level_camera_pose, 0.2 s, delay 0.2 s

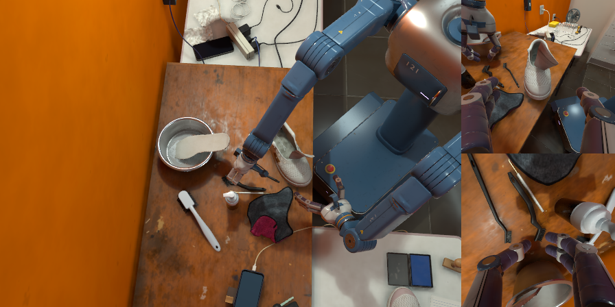R -19 1489 497, -27 96 -8, -55 -22 -81, 22, tips 0 -20 145, 12 19 147, -12 19 147. L 238 1431 425, -39 47 79, 90 0 44, 125, tips 0 71 146, 12 -71 147, -12 -70 147. Camera 1576, -3 93 36, 100 3 0
R495872374473596492445478419022t500500500i500500500m500500500 L560858356461547579590500544125t500500500i500500500m500500500

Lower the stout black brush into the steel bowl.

R497879373489599497462493408022 L562852350461547580590500544124
